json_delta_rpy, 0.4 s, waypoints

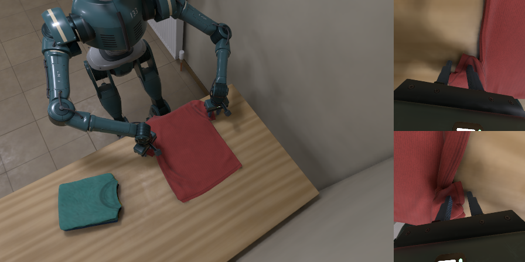R 486 -112 815, -1 1 -100, 47 -88 -1, 36. L 473 277 815, 0 0 -100, -22 -98 0, 35. Base. Camera 954 -241 2010, -33 29 -90, 53 85 8

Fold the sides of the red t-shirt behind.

{"right": {"position": {"x": -0.1, "y": 0.0, "z": -3.0}, "rotation": {"roll": -0.5, "pitch": -0.2, "yaw": 0.0}, "grip": 0.28}, "left": {"position": {"x": 0.1, "y": 0.0, "z": -3.0}, "rotation": {"roll": -0.3, "pitch": 0.2, "yaw": 0.0}, "grip": 0.28}, "base": {"forward": 0.0, "left": 0.1, "turn_left": 0.0}}
